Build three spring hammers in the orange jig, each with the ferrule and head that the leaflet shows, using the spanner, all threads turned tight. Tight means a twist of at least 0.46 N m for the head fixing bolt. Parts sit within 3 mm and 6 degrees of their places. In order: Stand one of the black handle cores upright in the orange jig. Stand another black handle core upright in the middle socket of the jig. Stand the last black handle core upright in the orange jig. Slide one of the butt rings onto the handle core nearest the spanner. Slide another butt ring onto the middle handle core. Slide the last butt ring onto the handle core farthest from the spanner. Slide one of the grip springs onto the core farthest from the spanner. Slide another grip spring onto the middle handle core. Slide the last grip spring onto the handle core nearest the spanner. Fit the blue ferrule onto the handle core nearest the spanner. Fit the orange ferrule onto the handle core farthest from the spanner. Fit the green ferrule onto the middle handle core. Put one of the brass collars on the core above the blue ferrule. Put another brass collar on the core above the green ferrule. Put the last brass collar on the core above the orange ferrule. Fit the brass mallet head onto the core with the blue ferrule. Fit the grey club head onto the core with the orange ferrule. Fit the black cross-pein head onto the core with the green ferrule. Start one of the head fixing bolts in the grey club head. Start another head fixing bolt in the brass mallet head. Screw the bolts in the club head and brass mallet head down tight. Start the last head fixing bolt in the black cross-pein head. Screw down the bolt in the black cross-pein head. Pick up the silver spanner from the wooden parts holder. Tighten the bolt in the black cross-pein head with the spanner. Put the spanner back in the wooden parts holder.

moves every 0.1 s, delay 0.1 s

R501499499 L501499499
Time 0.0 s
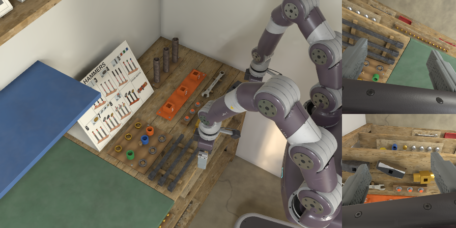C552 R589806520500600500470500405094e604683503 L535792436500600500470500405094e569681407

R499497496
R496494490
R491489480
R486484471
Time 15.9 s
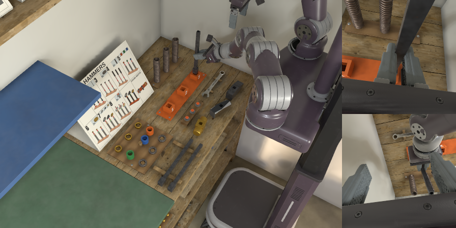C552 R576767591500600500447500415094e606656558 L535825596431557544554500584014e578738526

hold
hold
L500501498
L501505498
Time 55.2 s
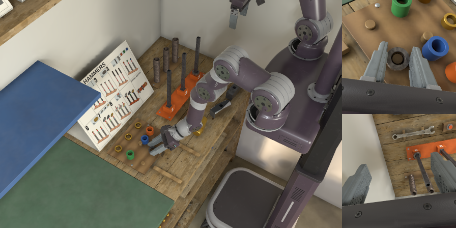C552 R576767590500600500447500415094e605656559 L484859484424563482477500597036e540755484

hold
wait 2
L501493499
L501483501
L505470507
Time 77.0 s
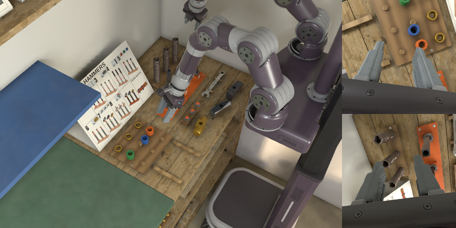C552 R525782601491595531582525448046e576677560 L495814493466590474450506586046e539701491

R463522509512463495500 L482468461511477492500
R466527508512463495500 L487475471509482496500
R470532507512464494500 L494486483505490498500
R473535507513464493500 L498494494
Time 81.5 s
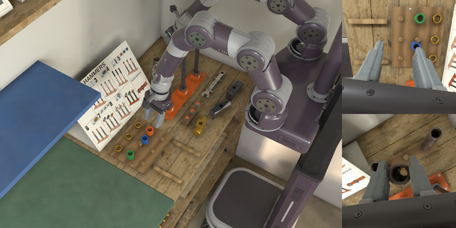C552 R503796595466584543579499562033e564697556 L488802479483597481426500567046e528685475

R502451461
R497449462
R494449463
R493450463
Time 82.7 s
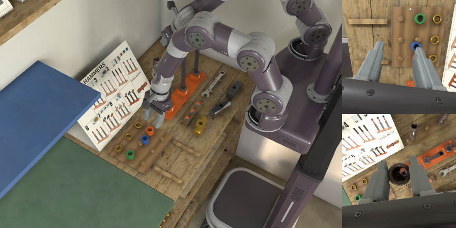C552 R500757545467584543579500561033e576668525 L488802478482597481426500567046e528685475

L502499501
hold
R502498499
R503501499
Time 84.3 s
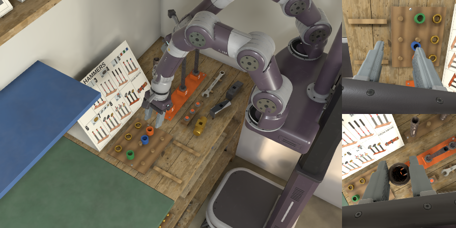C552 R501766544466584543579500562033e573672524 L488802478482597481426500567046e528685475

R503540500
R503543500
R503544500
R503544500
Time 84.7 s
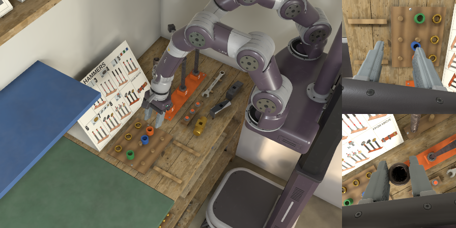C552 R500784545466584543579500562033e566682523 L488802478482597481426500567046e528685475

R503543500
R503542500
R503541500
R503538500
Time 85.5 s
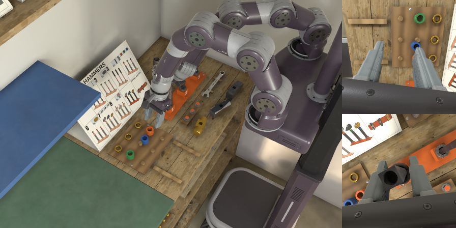C552 R500815545466584543579500562033e557708523 L488802478482597481426500567046e528685475

hold
hold
R502498500
R502499500500500500513
hold
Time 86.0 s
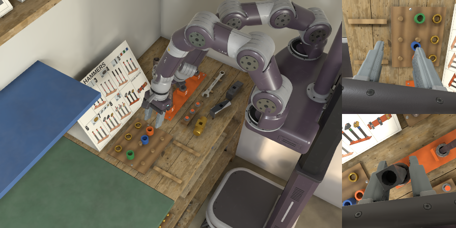C552 R500815545466584543579500562033e557709523 L488802478482597481426500567046e528685475

hold
R502499500
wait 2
R505496496
R510492491
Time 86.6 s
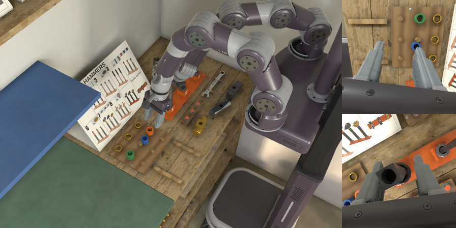C552 R500815544466584543579500562046e557708523 L488802478482597481426500567046e528685475

R516484485
R519474481
R520462485
R519452493500501499500
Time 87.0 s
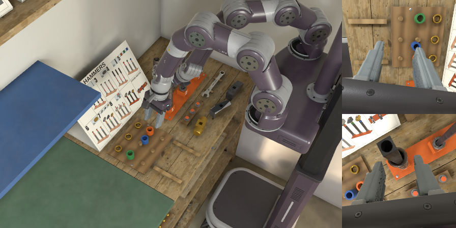C552 R506809538466583543579501562046e560701519 L488802478483597481426500567046e528685475

R512451508
R504456522500502498500
R496470538500503498500
R489483551499504498500
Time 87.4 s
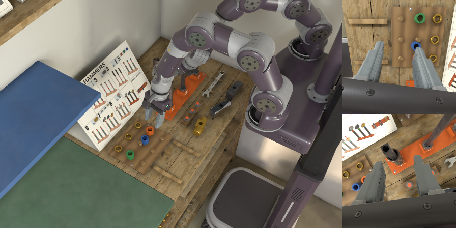C552 R511790540467584543579500561046e567684520 L488802478482597481426500567046e528685475

R486495557499504498500
R486502559500504499500
R489507559500504500500
R491509559500504500500
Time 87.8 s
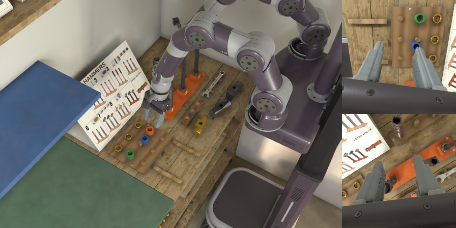C552 R505787563472585544582498556046e565684535 L488802479482597481426500567046e528685475

R493510559500503500500
R495511560500503501500
R497513560500503501500
R500514559501502501500
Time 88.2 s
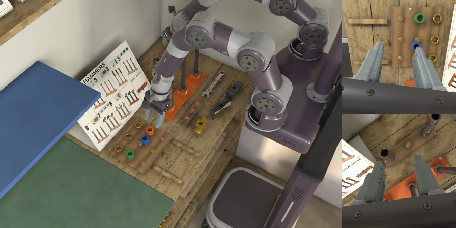C552 R502791588475586544585498552046e563692550 L488802478482597481426500567046e528685475

R504517558501502502500
R508520557501503502500
R511527552502502502500
R513533544502502502500
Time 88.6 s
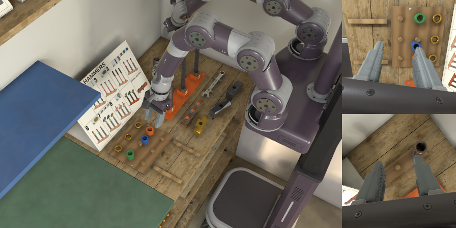C552 R503799613476586545587499549046e564703564 L488802479482597481426500567046e528685475

R512533530502502502500
R508529518502501502500
R504517507
R502506501
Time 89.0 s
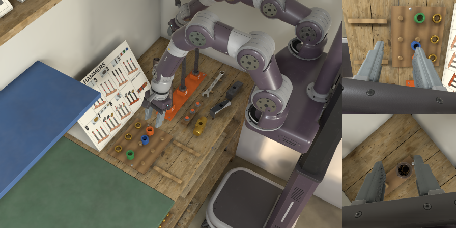C552 R508813627475584548588500547046e566717572 L488802479482597481426500567046e528685475

hold
hold
hold
hold
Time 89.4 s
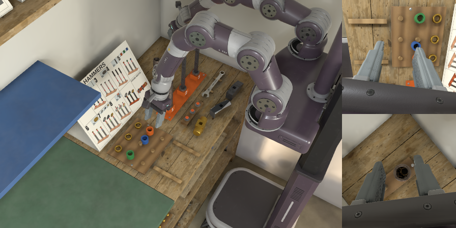C552 R508814628475584548588500547046e566719572 L488802479482597481426500567046e528685475

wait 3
R502508499
R502516499
R502518499
R501515500
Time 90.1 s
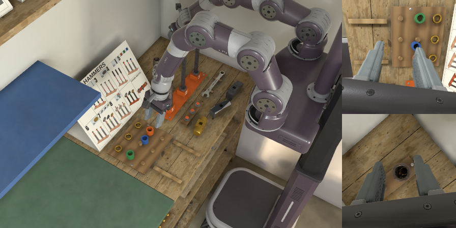C552 R508818628475584548588500547046e566722573 L488802479482597481426500567046e528685475

R501514499
R502511499
R502506499
hold
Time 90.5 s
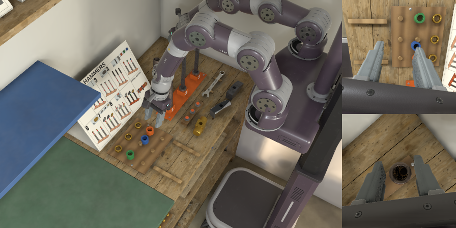C552 R508825628475584548588500547046e566729572 L488802479482597481426500567046e528685475

hold
R502499499500501501460
R502499499500501501460
R501499499500500500467
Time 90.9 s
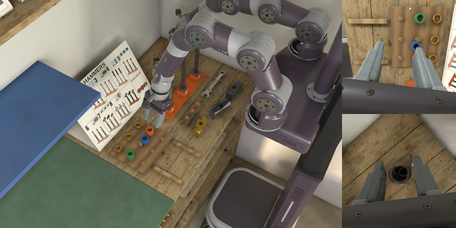C552 R508825628474584548589500546033e566729573 L488802479482597481426500567046e528685475

hold
hold
hold
R501493499
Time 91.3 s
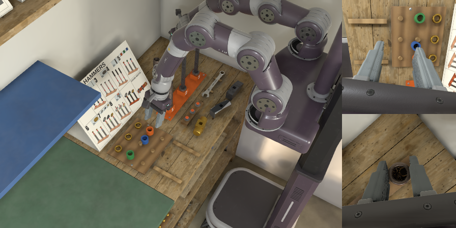C552 R508825628475584548589500546033e566729572 L488802479482597481426500567046e528685475

R501486499
R501473499
R503462495
R505452485
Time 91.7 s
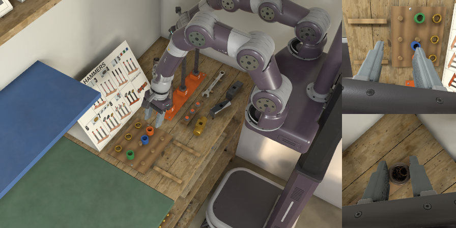C552 R508820628475584548589500547033e566724572 L488802479483597481426500567046e528685475

R507448475
R507446468
R507445465501501500500
R506445463501502500500
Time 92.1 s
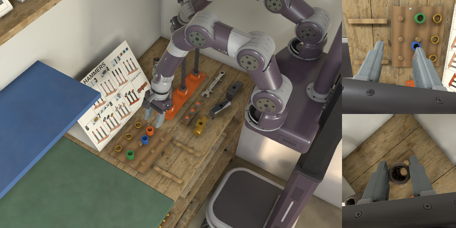C552 R510800619474584548588500547033e567702567 L488802479483597481426500567046e528685475

R505444462500503500500
R506446462500503500500
R506447462500502500500
R507447460500502500500
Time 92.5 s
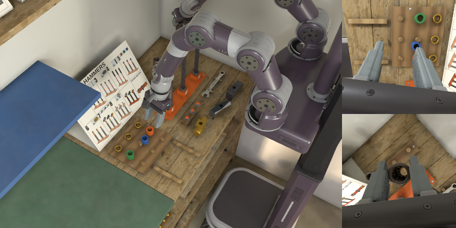C552 R513777603476584549590500544033e572681555 L488802479483597481426500567046e528685475

R509450457500502500500
R510458452501503501500
R510470450
R508488458500502500500
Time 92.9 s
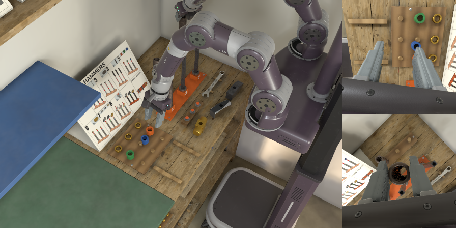C552 R516758584478584550591500541033e581666542 L488802479483597481426500567046e528685475

R506503470
R503506485
R501502495
hold
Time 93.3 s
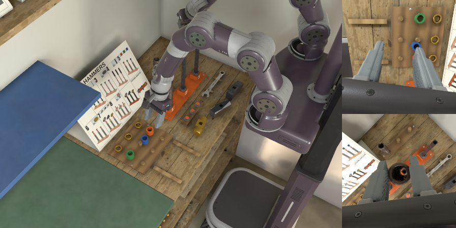C552 R518757571479584551592500539033e582664535 L488802478482597481426500567046e528685475

hold
hold
hold
R503501500
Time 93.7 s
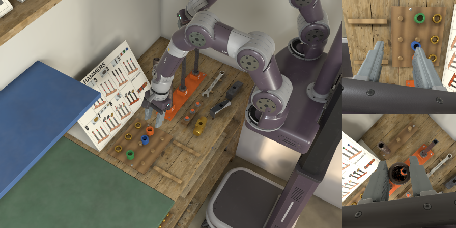C552 R518757571479584550592500539033e582664535 L488802479482597481426500567046e528685475

R503504500
R503506500
R503506500
R502506500
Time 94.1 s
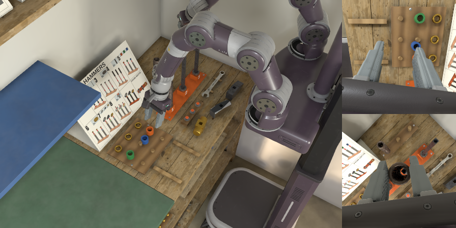C552 R518759571479584550592500539033e582665535 L488802479482597481426500567046e528685475

R502505500
R502502500
hold
R502498499
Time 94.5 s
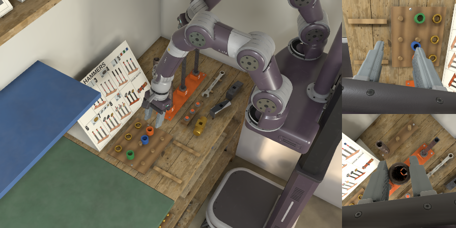C552 R518762571479584550592500539033e580666536 L488802479482597481426500567046e528685475

hold
R502499499
R502504500
R502512500
R502524500
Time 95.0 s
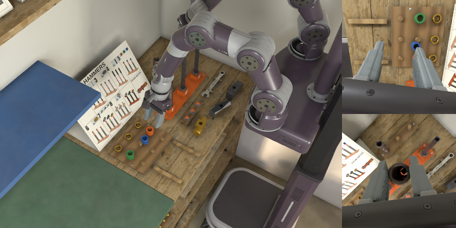C552 R518763571479584550592500539033e580666536 L488802479482597481426500567046e528685475

R502534500
R502540499
R503543499
R503543499
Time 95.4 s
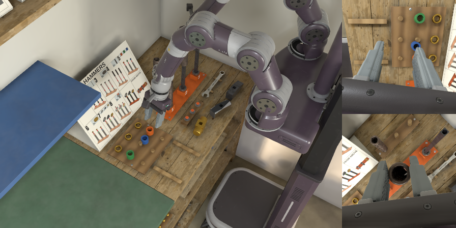C552 R518779571478584551592500539034e574675537 L488802479482597481426500567046e528685475

R503543499e480531502
R503543499e481533503
R503543499e482535503
R503541499
